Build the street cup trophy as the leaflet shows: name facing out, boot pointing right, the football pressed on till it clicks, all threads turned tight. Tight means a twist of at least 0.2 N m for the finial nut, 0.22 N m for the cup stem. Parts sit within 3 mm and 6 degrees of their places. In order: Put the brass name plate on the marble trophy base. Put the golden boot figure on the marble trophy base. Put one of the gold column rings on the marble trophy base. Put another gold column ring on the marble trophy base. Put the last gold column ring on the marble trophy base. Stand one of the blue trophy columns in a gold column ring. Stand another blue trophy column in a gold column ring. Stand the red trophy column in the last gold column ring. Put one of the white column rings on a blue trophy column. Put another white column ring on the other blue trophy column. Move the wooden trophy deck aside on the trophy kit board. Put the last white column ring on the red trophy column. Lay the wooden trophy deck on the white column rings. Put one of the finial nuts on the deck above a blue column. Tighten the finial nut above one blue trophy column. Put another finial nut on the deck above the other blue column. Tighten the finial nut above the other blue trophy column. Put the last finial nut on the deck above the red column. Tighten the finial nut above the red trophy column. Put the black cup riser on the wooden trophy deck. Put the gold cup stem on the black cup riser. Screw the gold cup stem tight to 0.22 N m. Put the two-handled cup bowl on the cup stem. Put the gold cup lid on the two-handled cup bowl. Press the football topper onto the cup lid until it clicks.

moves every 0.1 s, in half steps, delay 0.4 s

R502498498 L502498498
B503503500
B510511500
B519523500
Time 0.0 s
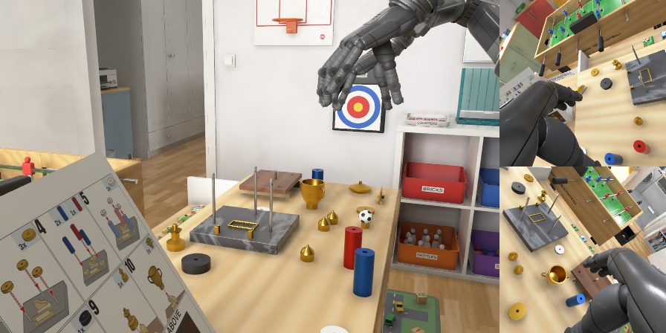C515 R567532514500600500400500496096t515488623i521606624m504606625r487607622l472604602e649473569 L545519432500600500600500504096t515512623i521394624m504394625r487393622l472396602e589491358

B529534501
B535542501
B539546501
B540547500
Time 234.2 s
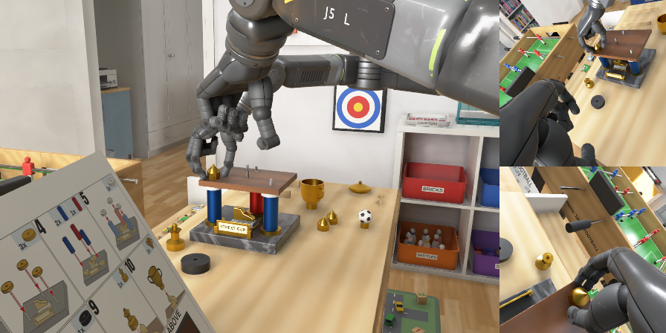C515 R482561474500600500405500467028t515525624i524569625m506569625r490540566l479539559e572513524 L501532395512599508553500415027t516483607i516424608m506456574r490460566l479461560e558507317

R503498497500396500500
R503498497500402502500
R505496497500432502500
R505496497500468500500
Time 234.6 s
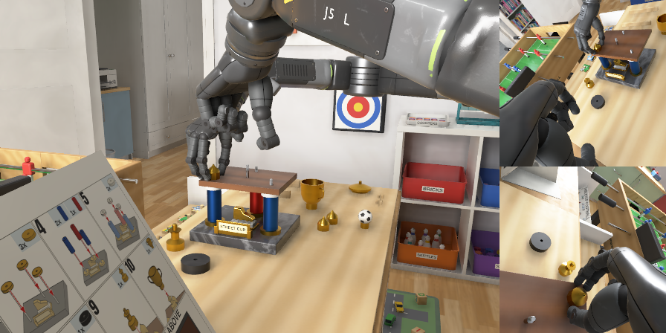C515 R482561474500600501450501413028t515525624i524569625m506569625r490540566l479539559e565518517 L501532395512599508553500415027t516483607i516424608m506456574r490460566l479461560e558507317

hold
hold
hold
R502498500502504500500t500505500i500495500m500495500
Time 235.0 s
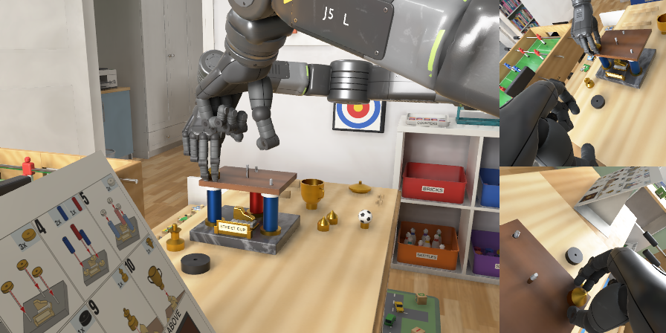C515 R482561474500600500496500400029t516525624i524569625m506569625r490540566l479539559e556518505 L501532395512599508553500415027t516483607i516424608m506456574r490460566l479461560e558507317

R502496500502506500500
R504496501500508500500t500505500i500494500m500495500
R504496499500508500500t500501500i500499500m500499500
R504498499500510500500t500508498i499497499m500497499r500500499l500500499
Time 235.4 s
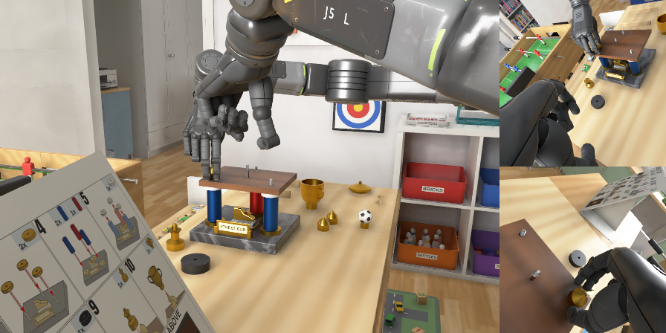C515 R482561474500600500495500400027t515525624i524568626m506568626r490540566l479539559e556518504 L501532395512599508553500415027t516483607i516424608m506456574r490460566l479461560e558507317

R502498498500516500500t501515495i499494497m500494497r500500497l500500497
R502498498500548500500t502520493i499491497m500492496l501500497
R500496498502582502500r500500497
R502496498502600502500t503520494i498490498m500492497r500500497l501501498e561492575
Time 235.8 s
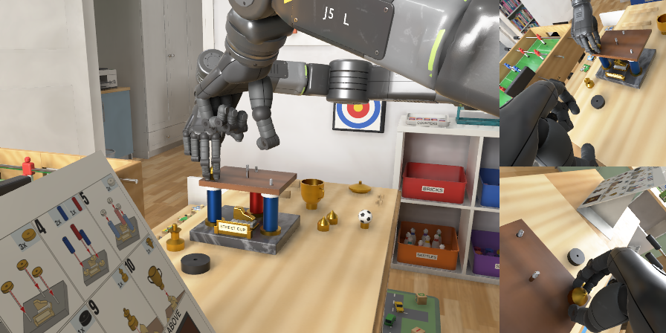C515 R482561474500600500491500400021t515528625i524564626m506564626r490540566l479539559e557519507 L501532395512599508553500415027t516483607i516424608m506456574r490460566l479461560e558507317

R502496498500602502500t503517495i498491497l501501498
R500496498498598502500t503519494i498490497r500500497l500500498
R500496498498594502500r500500497l500500498
R500496498500592500500t503520493m499491496l500500498
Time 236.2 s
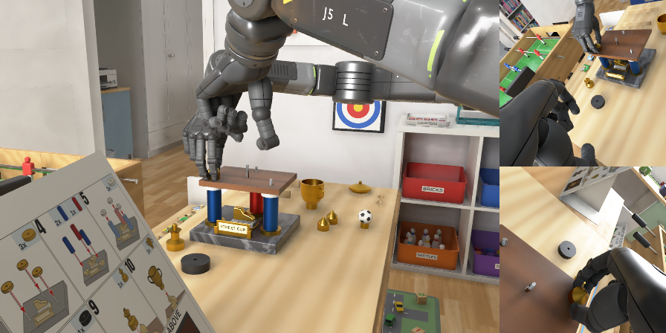C515 R482561474500600501455501411017t514530624i524563625m506562624r490540562l479539556e566519518 L501532395512599508553500415027t516483607i516424608m506456574r490460566l479461560e558507317

R500496498500594500500t504523492i498488496m499490496r500501497l500501498
R500496498500596500500t503518494i498491497m499493497l500501498
R500496500500604502500t504520494i498490497m500492497
R500496500500608502500t504523492i498489496m500491496r500501499l500501499
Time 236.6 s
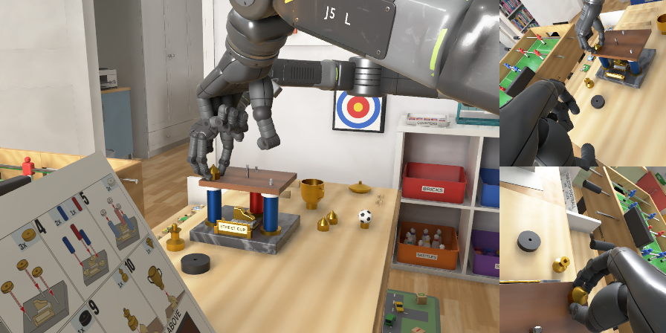C515 R482561474500600501410500455017t515530624i524563625m507562625r490540559l479540553e572515524 L501532395512599508553500415027t516483607i516424608m506456574r490460566l479461560e558507317

R500496500502604500500t505526490i498488495m500489495
R500496500502598500500i498488496r499502499
R500496502502594500500m499489495e448492431
R502496502500594500500t507527490
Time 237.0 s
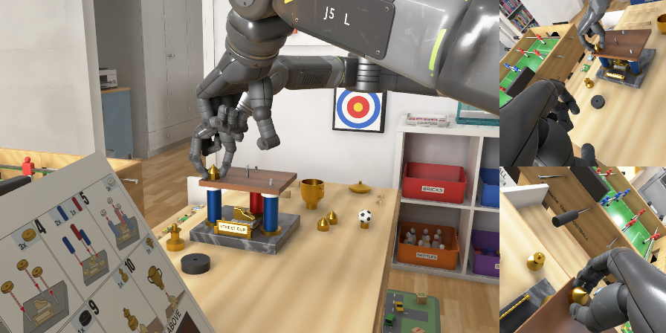C515 R483561474500600500404500527017t514530624i524562625m506562625r490541557l478541551e567513519 L501532395512599508553500415027t516483607i516424608m506456574r490460566l479461560e558507317

R502494502500596498500e449494417
R503496503500596498500
R505496503502594498500t510527490i498491497m499488495e460494413
R505496503500586500500e465482417
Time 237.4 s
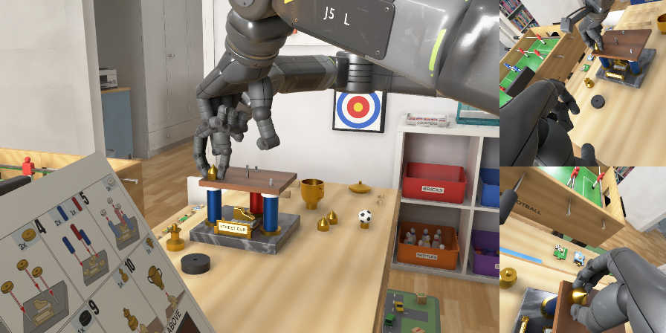C515 R482561474499600500432499573017t512529624i524561625m507562625r490543556l478542551e558512507 L501532395512599508553500415027t516483607i516424608m506456574r490460566l479461560e558507317

R506494501500556500500
hold
hold
Rt511525491
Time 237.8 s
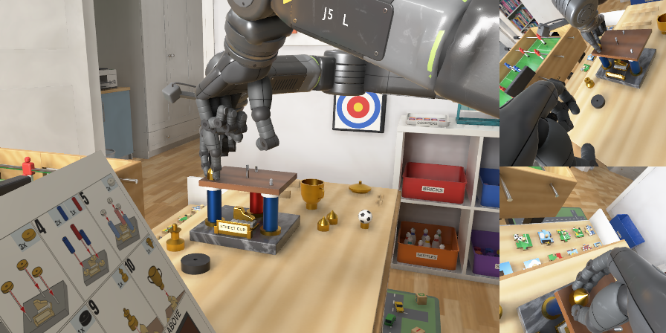C515 R482561474500600500487500599016t511530624i524560624m506563625r490543556l478542551e550511492 L501532395512599508553500415027t516483607i516424608m506456574r490460566l479461560e558507317

R505494503500498498500t506512497i499496499m500494498
R505494503500496498500t499500500i500501500m500501500e500490498
R505496503500494500500t500499500e500486500
R503496503500490500500t500499500i500502500m500502500e503486505
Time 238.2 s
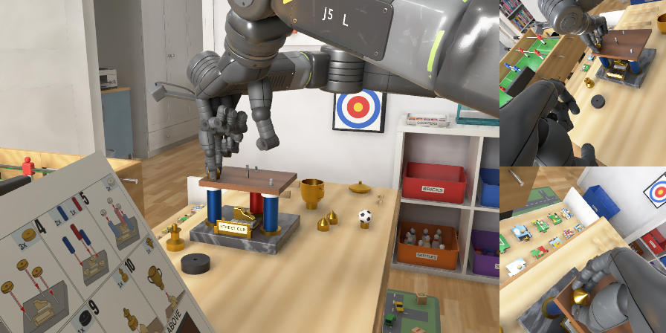C515 R482561474499600500504500600015t511531624i524560625m506563625r490543556l478542551e549510489 L501532395512599508553500415027t516483607i516424608m506456574r490460566l479461560e558507317

R504496501498478498500t500500499i500502500m500503500e507490514
R502498500498462498500t500499499i500503500m500504500
R502498500500432500500t502498499i500505500m500504500r500498503l500500502
R502500500500402500500t503498500i499505500r500498506l501498505
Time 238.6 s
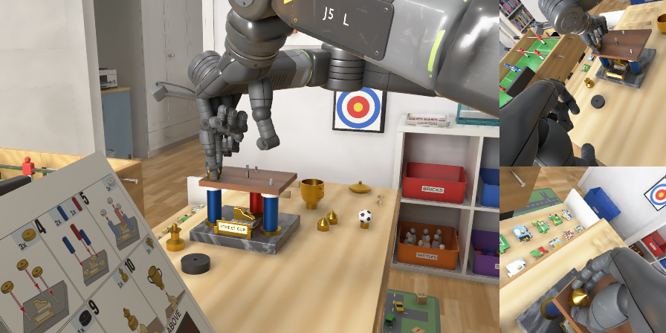C515 R482561474499600501501499600020t511527624i525561625m506564625r490543556l478542551e550508490 L501532395512599508553500415027t516483607i516424608m506456574r490460566l479461560e558507317

R502498498500384500500t504498500r500499504l500498503
R502496498498380500500t502500500r500500503l501498505
R502496498498380500500t501500500r500500502l500499504
R502498498500386500500l501499504e556512572
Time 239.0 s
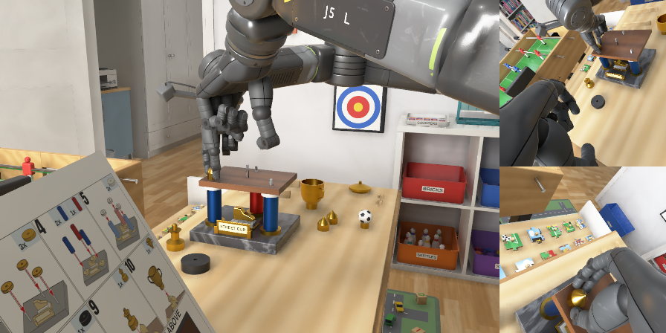C515 R482561475500600501469499595027t512525624i525566625m506568625r490542557l478542552e555506501 L501532395512599508553500415027t516483607i516424608m506456574r490460566l479461560e558507317

R500498498500424502500i500501500r500500502
R500496498500466502500r500500502
Rr500500502
Rr500500502
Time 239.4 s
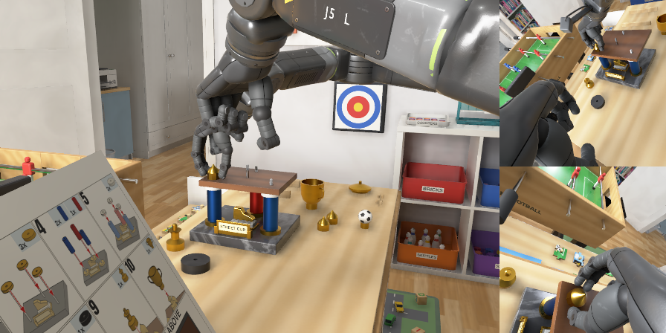C515 R482561475500600501407500536029t515524624i524568625m506569625r490541562l478539558e566508517 L501532395512599508553500415027t516483607i516424608m506456574r490460566l479461560e558507317

hold
hold
hold
R504498499
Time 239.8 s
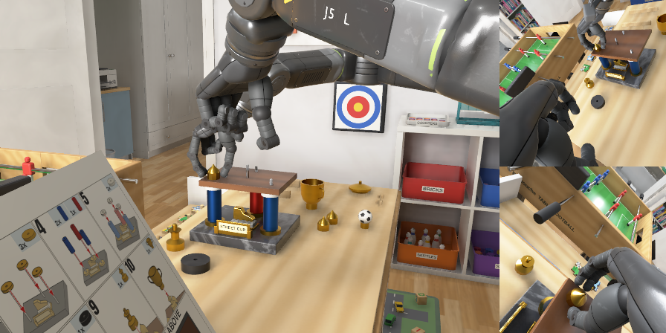C515 R482561474500600501402499522030t515524624i524569625m506569625r490541565l479539559e568508520 L501532395512599508553500415027t516483607i516424608m506456574r490460566l479461560e558507317

hold
hold
hold
R500496498500502498500t500501500i500499500m500498500
R499498496498504498500t500507500i500493500m500496500
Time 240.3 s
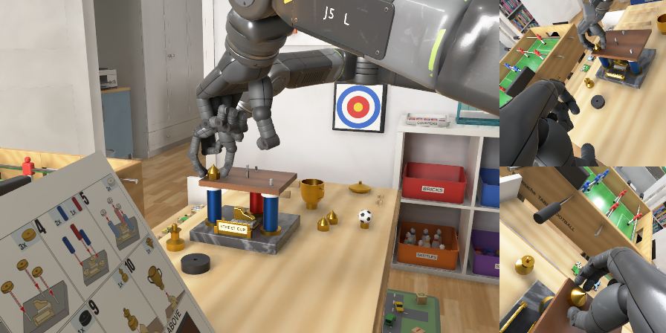C515 R482561475500600500403499522030t515524624i524569625m506569625r490541565l479539559e568508520 L501532395512599508553500415027t516483607i516424608m506456574r490460566l479461560e558507317

R499496496498506500500t500509500i500491500m500496500
R501498496500508500500t500503500i500496500m500496500
R502496498500508500500t501497500i500497500m500496500
R500498498500514500500t501501500i500499500m501500500
R500498498500534500500t502512497i499495498m500497498r500500499l500500499
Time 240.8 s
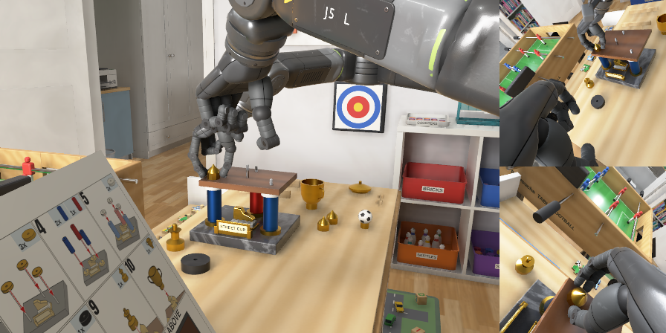C515 R482561474501600500403501524022t514527624i524564625m506565625r490541565l479539559e568508519 L501532395512599508553500415027t516483607i516424608m506456574r490460566l479461560e558507317

R502498498502554500500t502521494i498491497m500494497r500500497l501500497
R502496498502568500500t502518495i499493498m499494498e465492455
R502496500502572500500t503518495i499492498m500493498r500500497
R502496500502572500500t505519495m499492497r500500497l501501497
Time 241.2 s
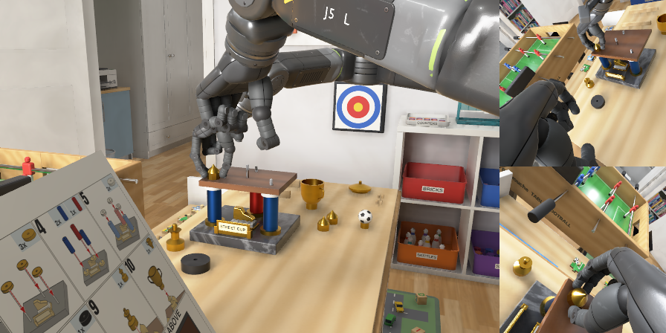C515 R482561474501600499406501535020t514527624i524562625m506563625r490541565l479539559e566508517 L501532395512599508553500415027t516483607i516424608m506456574r490460566l479461560e558507317

R503496503500572500500t507521493i498492497m500490495e463496443
R503496503500572500500t509523492i498491496m499488494r500500497
R503496503500568500500t511524491i497490496r500501497l500500498
R504496501502546500500l500500498
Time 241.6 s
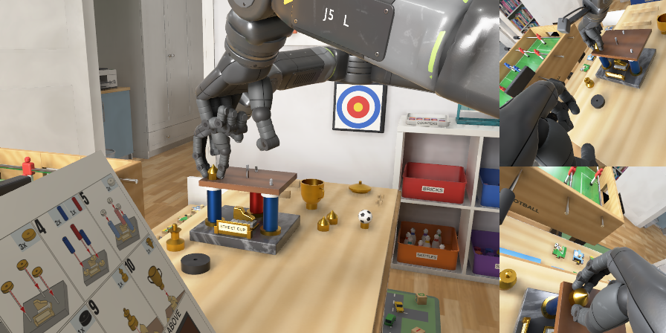C515 R482561474500600500432500573016t510530623i524560625m506563625r490541562l479539556e559507508 L501532395512599508553500415027t516483607i516424608m506456574r490460566l479461560e558508317

Rt513523492m500488495r500501498
R505494503500506498500
Rt514523492r500501498l500501499
hold
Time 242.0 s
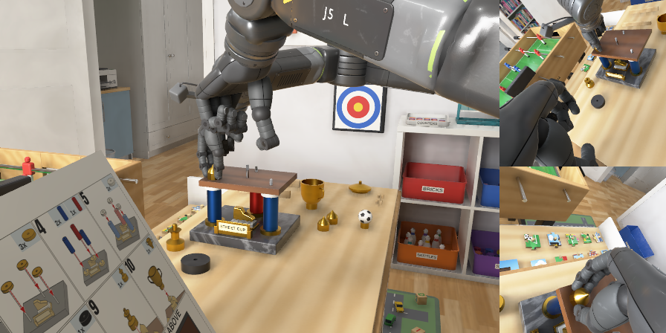C515 R482561474500600500469500595014t508532623i525559624m505563624r490541558l479540553e553507499 L501532395512599508553500415027t516483607i516424608m506456574r490460566l479461560e558507317

Rt515524491i497490496m499487494
R505496503500498500500t508512497i498495498m500493497
R505496503500496500500t499500500i500499500m501500500r500500501l500499501
R505496503500494500500t499499500i500501500m500501500
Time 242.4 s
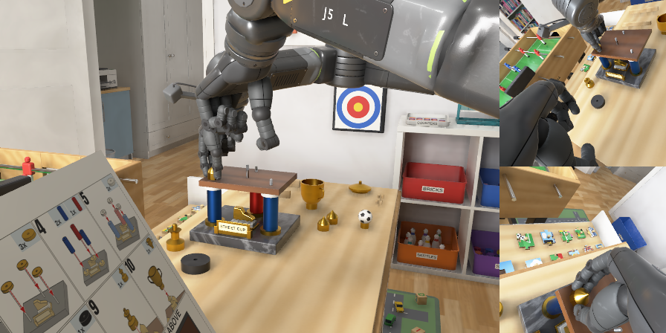C515 R482561474500600500470500595015t509531623i525559624m506563624r490542556l479541551e553508498 L501532395512599508553500415027t516483607i516424608m506456574r490460566l479461560e558507317

R505496503500494500500t499499500i500502500m500501500
R503496503500486500500t500499500i499502500m500502500
R502496500498472500500t500498499i499502499m500503500
R500498498498454500500t500497499i500503499m500503500
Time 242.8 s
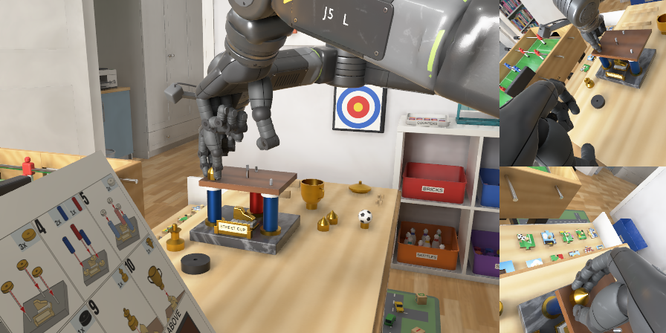C515 R482561474500600500467500594019t509529624i525561625m506564625r490542557l478540552e553507499 L501532395512599508553500415027t516483607i516424608m506456574r490460566l479461560e558507317

R500498498498434500500t500497499m500501500e530494550
R500498498500420500500t500498500
R502496500500416500500t503499501i500502501m500501500r500498503l500500503
R504498499500416500500t505500501i499503501r500497504
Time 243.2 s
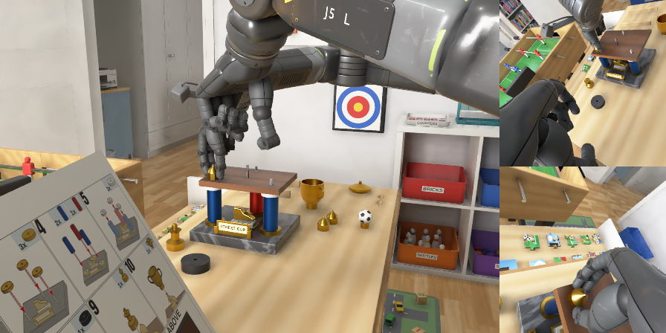C515 R482561474500600500452500588023t508527623i525564624m506567625r490542557l478540552e556507503 L501532395512599508553500415027t516483607i516424608m506456574r490460566l479461560e558507317

R502498498500414502500t505500501r500499506e542506552
R500498498500432502500t504500501l500500503
R502496500500462502500r500501503
Rr500500502l500500503
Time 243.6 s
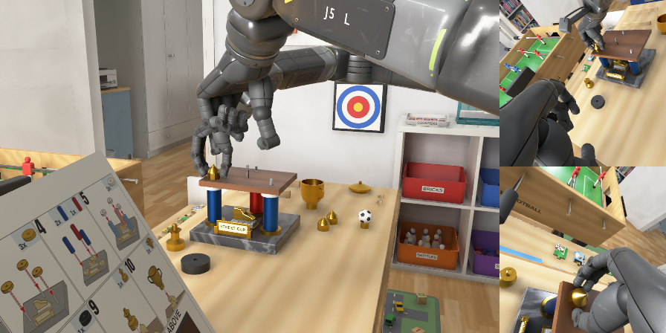C515 R482561474501600500414501551027t511525624i525567625m506568625r490540560l478540554e563508514 L501532395512599508553500415027t516483607i516424608m506456574r490460566l479461560e558507317

Rr500500502l501500502
hold
Rt500503500i500499501m500498501l501499501
R503498497498504500500t500506500i500497501m500496501
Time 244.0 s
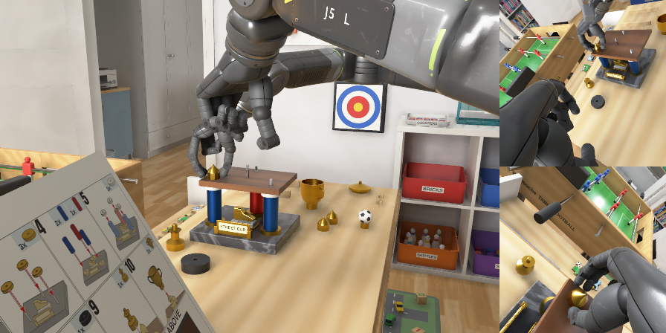C515 R482561474500600500402500521028t514525624i524568625m506568625r490540564l478540557e568508520 L501532395512599508553500415027t516483607i516424608m506456574r490460566l479461560e558507317

R503498497498506500500i500496500m500496500l500500501
R501498496498508500500t500501500i500494500m500494500
R500496498500508500500t501503499i500498499m500498499
R500496498500510500500t502513496i499495498m500495497r500500498l500500498
R502496498500514500500t503523493i498492497m500492496r500500497
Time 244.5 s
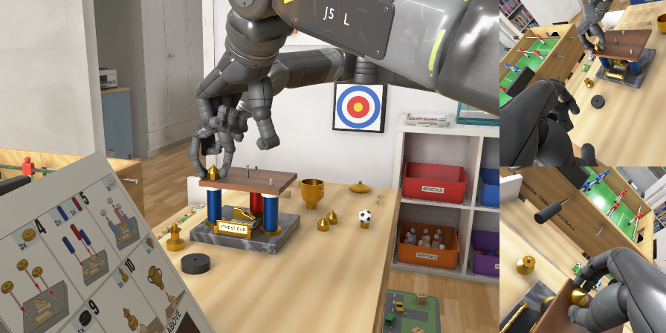C515 R482561474500600499403500523022t514528625i524566626m506565626r490540566l479539559e568508519 L501532395512599508553500415027t516483607i516424608m506456574r490460566l479461560e558507317

R502496498500532500500t503525491i498490497m499491496l501500497
R500496498502554500500t504526490i498489496m499490496r500500497l501501497
R500496498502568500500t505525491r500500497
R500496500502572500500l500500498e462492449
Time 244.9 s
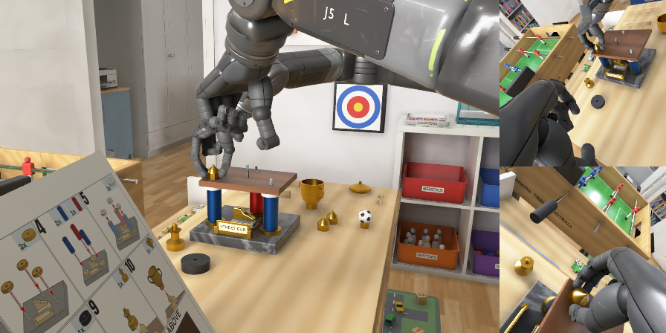C515 R482561474500600499405501530018t514530624i524563625m506562624r490540564l479539558e567508518 L501532395512599508553500415027t516483607i516424608m506456574r490460566l479461560e558507317

R502496500500574500500t509524491r500500497l500500498
R502494500500574498500t512524491i498491497l500500498
R502494500500574498500
R502494498502568498500t515524491i498491497m500489495r499501498l500501498
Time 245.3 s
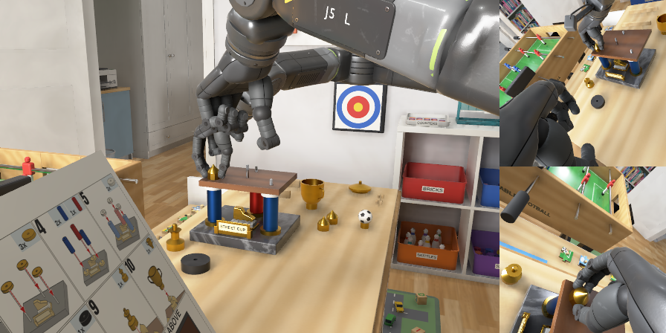C515 R482561474500600499423501564015t508531623i523561624m506563624r491540561l479540555e561507511 L501532395512599508553500415027t516483607i516424608m506456574r490460566l479461560e558507317

R502494498502546500500e475498454
R502494498500522500500t519523492i497490497l500501498
Rr500501499
Rt520523491i497488496l500501499
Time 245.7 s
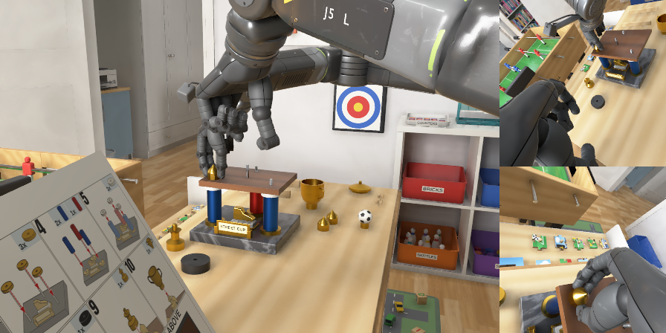C515 R482561474500600499461501592014t505533622i524561624m506562624r490540558l479540553e554508501 L501532395512599508553500415027t516483607i516424608m506456574r490460566l479461560e558507317

Ri498487495m499493497r500501499
Rt509512497i499493498m500497499
Rt499500500i500499500m500501500r500499500l500499500
Rt499499500i500501500r500499501
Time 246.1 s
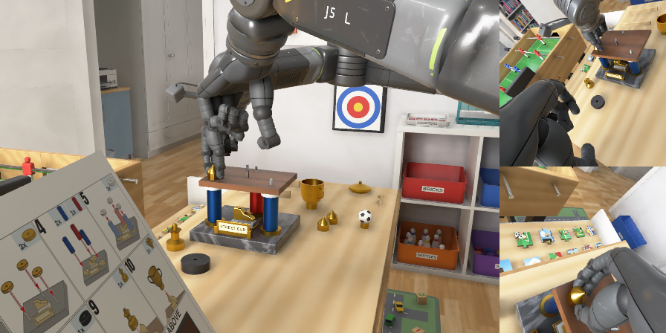C515 R483561474501600499470501595013t509532623i523563625m506559623r490542557l478542551e554507498 L501532396512599508553500415027t516483607i516424608m506456574r490460566l479461560e558507317

Rt500499500i500502500m500502500
Rt501499500i500502500m500502500
R500496498t501498500i500503500m500502500
Rt504491500i500508500m500509500r500500502l501500501
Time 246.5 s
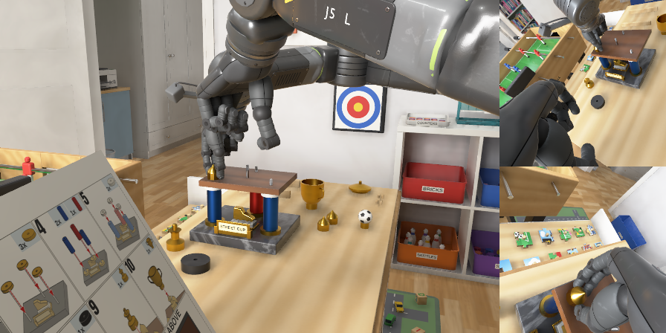C515 R483561474500600499470501596017t506530623i523564625m506561624r490541557l478541551e553507498 L501532395512599508553500415027t516483607i516424608m506456574r490460566l479461560e558507317

Rt507491501i500506500m501511501r500501504l501499505
Rt506494501r500499506
Rt504498501i500501500m500503501r500499503l500499503
Rm500499500r500500502l500500502
